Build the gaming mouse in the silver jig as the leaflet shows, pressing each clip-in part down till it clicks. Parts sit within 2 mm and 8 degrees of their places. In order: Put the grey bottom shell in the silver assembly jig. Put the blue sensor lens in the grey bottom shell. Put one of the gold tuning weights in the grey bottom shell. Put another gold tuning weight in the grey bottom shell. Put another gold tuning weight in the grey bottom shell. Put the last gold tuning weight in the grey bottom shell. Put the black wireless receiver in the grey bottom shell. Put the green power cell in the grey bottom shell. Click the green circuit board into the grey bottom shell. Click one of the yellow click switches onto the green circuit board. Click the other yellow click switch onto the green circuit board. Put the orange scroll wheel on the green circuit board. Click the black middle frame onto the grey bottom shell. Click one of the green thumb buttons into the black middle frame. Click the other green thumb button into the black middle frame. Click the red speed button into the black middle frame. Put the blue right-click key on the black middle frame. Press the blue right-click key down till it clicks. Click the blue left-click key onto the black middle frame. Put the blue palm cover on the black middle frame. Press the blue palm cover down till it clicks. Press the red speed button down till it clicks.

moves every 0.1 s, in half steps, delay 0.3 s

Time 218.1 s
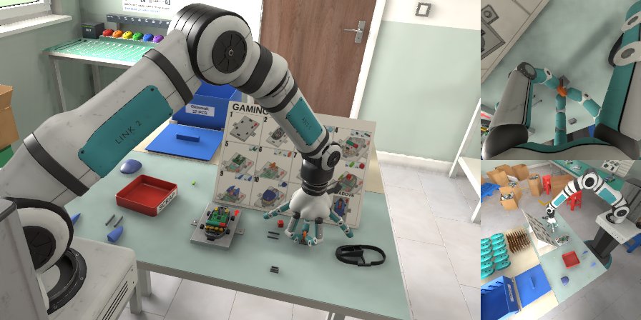C530 R552662434500600500472500404019t500483633i612463629m511515633r490513632l391465633e490532387

Rt500506497i498501502m497496498r501499498l498499498
Rt500508496i495502505m496495497r502498497l501500501
Ri494502505m495494496r503497497l504501504
Ri494502505l506502505
Rt500507495i494502505r504496496l506502505
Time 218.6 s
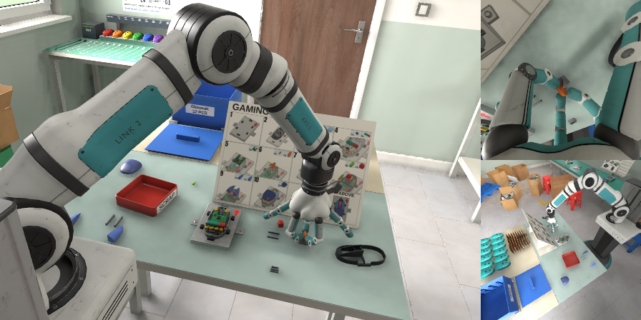C530 R552662434500600500472500404017t500484633i611464631m511514633r491512632l392465633e490532387

Rt500508495i494502505m494496496l505502504
Rt500508494i494502504m493496495r505495496
R498494496i494502504
R498488496i493502504l502500501
R498480496i493502504
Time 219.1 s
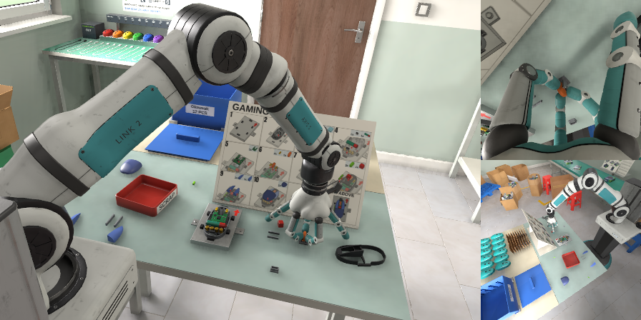C530 R552662434500600500472500404015t500485633i602467638m511512633r491511632l399467639e490532387

R498476496
R490468501t500505497i494502503r506496495l502501501
R479452508m493497496l503501502
R451450518500498500500
R416466530500496500500i498501501r507496494l503501502
